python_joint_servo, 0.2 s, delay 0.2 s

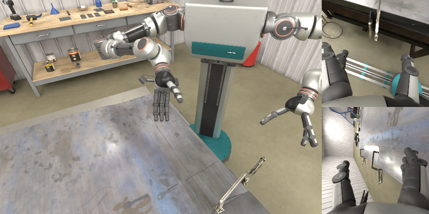R joints 71 46 -67 121 -142 56 29, 614 -81 1073, 78 46 -42, -16 -51 -85, 126, tips 0 -75 145, 23 74 147, 0 74 147, -23 74 147. L joints 9 93 -28 133 -127 31 -55, 457 324 947, 67 -33 -67, -44 -90 0, 126, tips 0 76 145, 23 -101 131, 0 -74 147, -23 -101 131. Torso joints 698. Base. Camera 1096 94 1508, -71 -30 -64, -37 93 -4
right.servo_j([1.241, 0.798, -1.165, 2.109, -2.487, 0.984, 0.502])
right.gripper.move(0.126)
right.move_thumb(0.000, -0.075, 0.145)
right.move_index(0.023, 0.074, 0.147)
right.move_middle(0.000, 0.074, 0.147)
right.move_ring(-0.023, 0.074, 0.147)
left.servo_j([0.158, 1.621, -0.483, 2.326, -2.222, 0.534, -0.958])
left.gripper.move(0.126)
left.move_thumb(0.000, 0.076, 0.145)
left.move_index(0.023, -0.101, 0.131)
left.move_middle(0.000, -0.074, 0.147)
left.move_ring(-0.023, -0.101, 0.131)
torso.move(0.698)
base.move(0.000, 0.000, 0.000)

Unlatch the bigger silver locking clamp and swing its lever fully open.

right.servo_j([1.227, 0.720, -1.197, 2.006, -2.459, 0.846, 0.400])
left.servo_j([0.158, 1.537, -0.474, 2.285, -2.210, 0.578, -1.028])
left.gripper.move(0.122)
left.move_thumb(0.000, 0.069, 0.145)
left.move_index(0.023, -0.103, 0.129)
left.move_middle(0.000, -0.067, 0.147)
left.move_ring(-0.023, -0.103, 0.129)
